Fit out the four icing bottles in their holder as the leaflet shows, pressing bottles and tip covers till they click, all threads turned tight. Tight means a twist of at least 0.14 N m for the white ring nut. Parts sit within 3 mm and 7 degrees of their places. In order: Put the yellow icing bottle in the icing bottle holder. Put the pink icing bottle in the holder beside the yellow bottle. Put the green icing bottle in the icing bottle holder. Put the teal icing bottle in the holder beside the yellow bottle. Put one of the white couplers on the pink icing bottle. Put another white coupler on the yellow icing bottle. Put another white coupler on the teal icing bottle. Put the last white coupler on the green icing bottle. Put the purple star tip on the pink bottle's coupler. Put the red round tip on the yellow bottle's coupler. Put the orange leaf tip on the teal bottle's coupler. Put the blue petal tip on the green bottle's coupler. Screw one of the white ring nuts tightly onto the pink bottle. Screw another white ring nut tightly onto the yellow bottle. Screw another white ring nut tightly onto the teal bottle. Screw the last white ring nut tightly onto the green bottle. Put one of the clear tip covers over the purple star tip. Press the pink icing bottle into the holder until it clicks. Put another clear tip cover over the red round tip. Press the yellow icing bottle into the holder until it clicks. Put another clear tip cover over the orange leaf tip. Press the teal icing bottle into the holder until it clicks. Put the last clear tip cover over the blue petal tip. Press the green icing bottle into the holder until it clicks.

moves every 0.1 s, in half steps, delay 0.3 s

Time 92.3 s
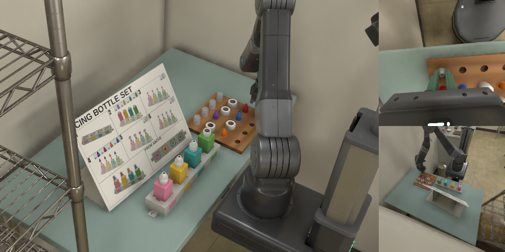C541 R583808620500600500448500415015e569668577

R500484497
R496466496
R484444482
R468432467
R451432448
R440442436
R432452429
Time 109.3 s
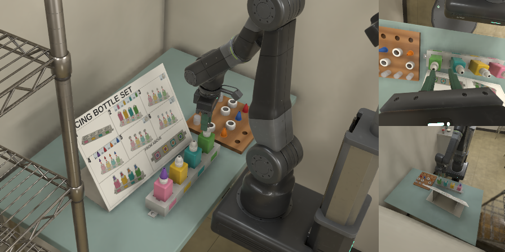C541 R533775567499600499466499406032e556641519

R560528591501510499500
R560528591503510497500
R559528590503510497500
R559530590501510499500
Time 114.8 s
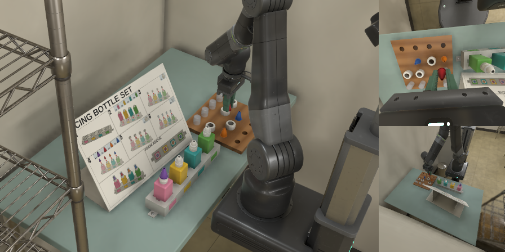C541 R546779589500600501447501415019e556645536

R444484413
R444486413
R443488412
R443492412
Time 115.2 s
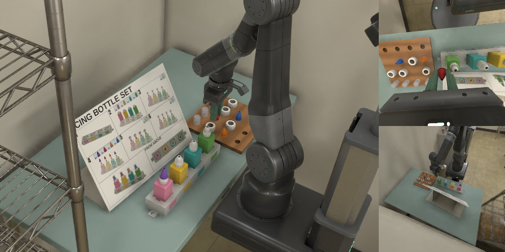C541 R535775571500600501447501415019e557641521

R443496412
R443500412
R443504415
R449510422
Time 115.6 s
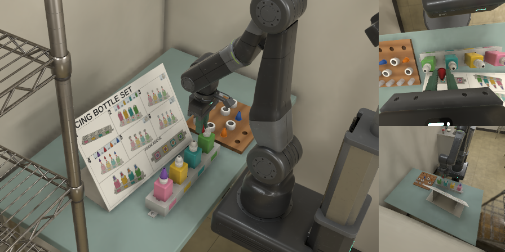C541 R523773552500600501447501415019e559639511

R457514434
R469514453
R479512470
R489508488
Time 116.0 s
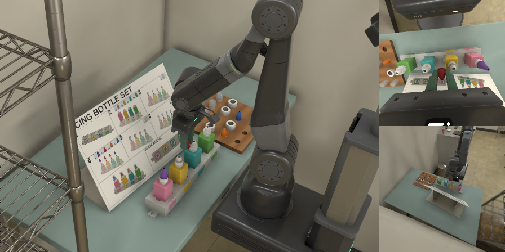C541 R512775535500600501448501415019e556640507

hold
R500500500
hold
hold
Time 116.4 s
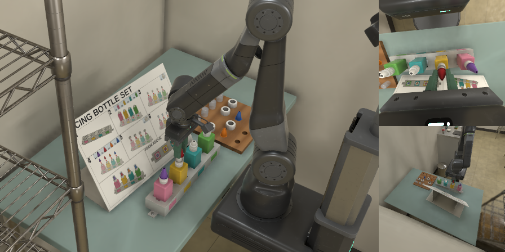C541 R509777531500600500447500415019e553640506

hold
R500500503
hold
hold
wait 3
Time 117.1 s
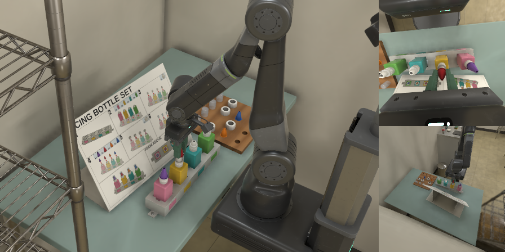C541 R509777531500600500447500415019e553640506

hold
R500506500
R500512500
R500514500
R501512501
R501512501
R500512500
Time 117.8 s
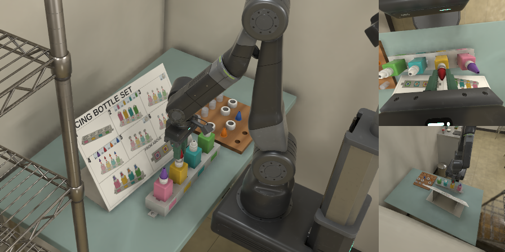C541 R509779531500600500447500415019e550641507

R500512500
R500510500
R501506499
R503502500
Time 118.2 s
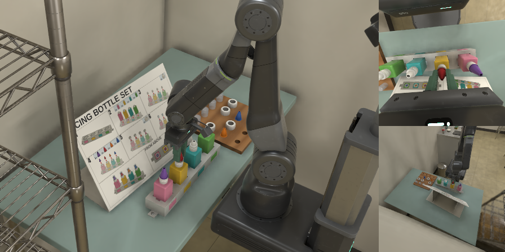C541 R509781532500600500448500415019e547642507

hold
hold
R500502500501500499513
hold
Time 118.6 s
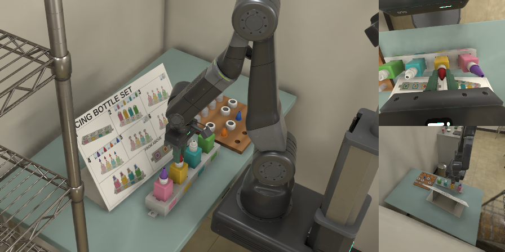C541 R509782532499600500447500415019e546642508

R500502500500500500500
hold
R503500500
hold
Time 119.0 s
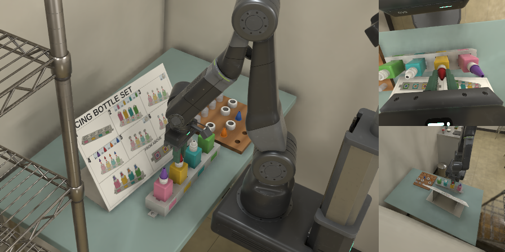C541 R509782532500600500448500415033e545642508

hold
hold
R500488500
R500476500
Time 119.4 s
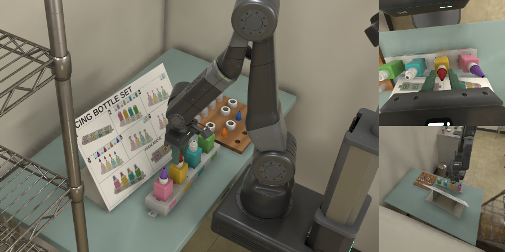C541 R509782532500600500447500415032e546642508

R501462499
R503452503
R513450521
R527456540
R542470562
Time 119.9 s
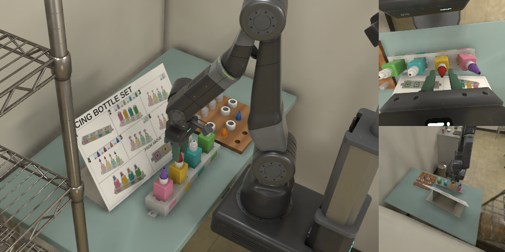C541 R509776532500600500448500415032e555640506

R551484578
R556498584
R557506585
R557514585
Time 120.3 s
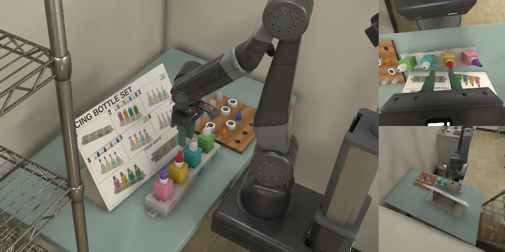C541 R516768542499600500448500415032e564639506

R556520584
R555528582
R555536582
R552544580
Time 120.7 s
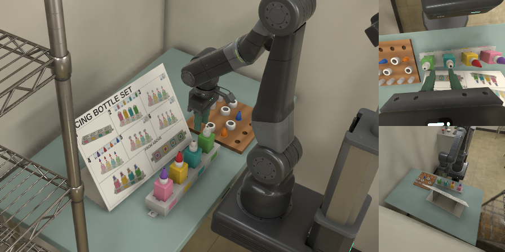C541 R528770560499600499447499415032e561639513

R550552574
R546560569
R542566562
R534568550
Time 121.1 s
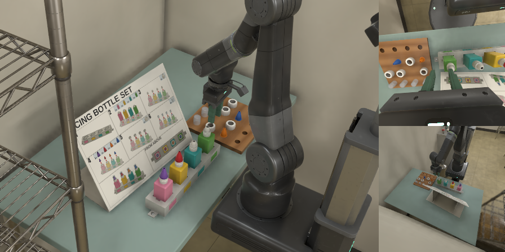C541 R539778577499600499447499415032e554643530

R526564536
R516550524
R508532512
R504516502
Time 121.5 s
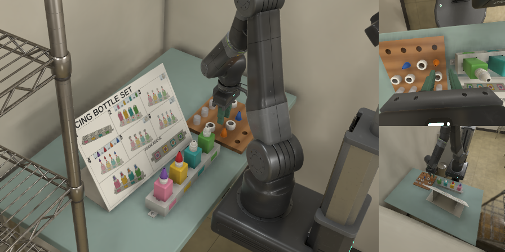C541 R547792589499600500447499415032e550651549

hold
hold
hold
hold
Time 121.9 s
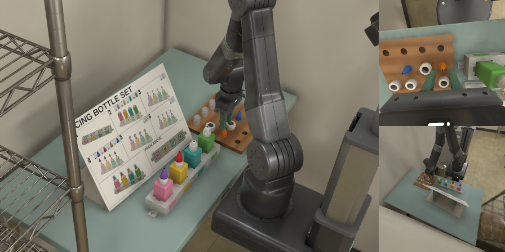C541 R549798592500600500447500415032e549654554

hold
R500498497
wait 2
R499498499
hold
R500502497
R500514497
R500528497
R499536499
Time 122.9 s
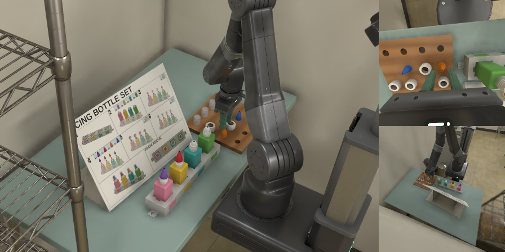C541 R549798592500600500448500415032e549654554

R499536499
R500530497
R500522497
R500510497
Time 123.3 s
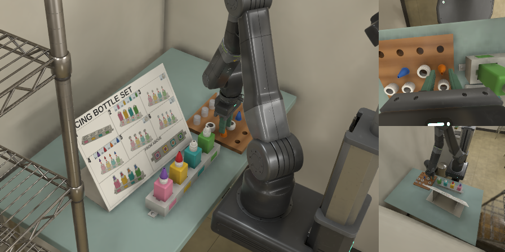C541 R549804592500600500447500415032e546659560

R500502497
hold
R501498499500500500468
hold
